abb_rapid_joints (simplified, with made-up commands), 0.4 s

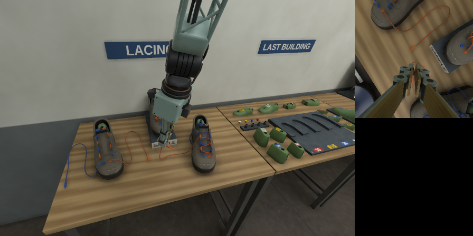R joints -3 35 114 19 23 -64, 776 79 143, 17 13 -98, 77 -64 5, 5. Torso joints 162. Camera 305 176 585, 79 -25 -56, -28 -96 3
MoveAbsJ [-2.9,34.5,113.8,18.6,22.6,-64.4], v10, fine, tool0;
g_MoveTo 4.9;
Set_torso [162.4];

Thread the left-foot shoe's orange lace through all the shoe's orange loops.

MoveAbsJ [4.6,33.6,111.7,31.0,29.8,-99.4], v200, fine, tool0;
g_MoveTo 0.3;
